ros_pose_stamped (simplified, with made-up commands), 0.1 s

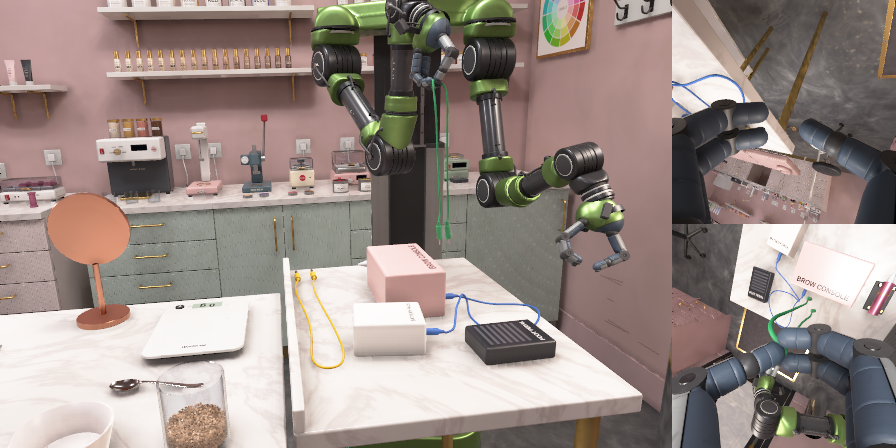R 539 15 443, 42 4 -91, -74 -57 -36, 0, tips 0 -8 130, 12 4 131, -12 4 131. L 600 315 71, 43 -36 -83, 25 93 -28, 24, tips 0 21 130, 12 -20 131, -12 -20 131. Base. Camera 1537 -113 401, -97 -8 -24, -8 100 -3
right_pose: {position: {x: 0.5386, y: 0.0148, z: 0.4433}, orientation: {x: -0.868, y: 0.448, z: -0.181, w: 0.116}}
right_gripper: {position: 0.0000}
right_thumb: {thumb_x: 0.0000, thumb_y: -0.0080, thumb_z: 0.1295}
right_index: {index_x: 0.0115, index_y: 0.0041, index_z: 0.1313}
right_middle: {middle_x: -0.0115, middle_y: 0.0044, middle_z: 0.1314}
left_pose: {position: {x: 0.6000, y: 0.3145, z: 0.0711}, orientation: {x: 0.087, y: 0.952, z: -0.167, w: 0.242}}
left_gripper: {position: 0.0236}
left_thumb: {thumb_x: 0.0000, thumb_y: 0.0209, thumb_z: 0.1295}
left_index: {index_x: 0.0115, index_y: -0.0201, index_z: 0.1306}
left_middle: {middle_x: -0.0115, middle_y: -0.0197, middle_z: 0.1309}
base: {forward: 0.0000, left: 0.0000, turn_left: 0.000}

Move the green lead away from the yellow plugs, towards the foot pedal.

right_pose: {position: {x: 0.5000, y: 0.0477, z: 0.4256}, orientation: {x: -0.886, y: 0.413, z: -0.173, w: 0.117}}
right_thumb: {thumb_x: 0.0000, thumb_y: -0.0021, thumb_z: 0.1263}
right_index: {index_x: 0.0115, index_y: -0.0011, index_z: 0.1284}
right_middle: {middle_x: -0.0115, middle_y: -0.0010, middle_z: 0.1284}
left_pose: {position: {x: 0.6000, y: 0.3143, z: 0.0712}, orientation: {x: 0.087, y: 0.952, z: -0.167, w: 0.243}}
left_gripper: {position: 0.0233}
left_thumb: {thumb_x: 0.0000, thumb_y: 0.0208, thumb_z: 0.1296}
left_index: {index_x: 0.0115, index_y: -0.0196, index_z: 0.1304}
left_middle: {middle_x: -0.0115, middle_y: -0.0198, middle_z: 0.1308}
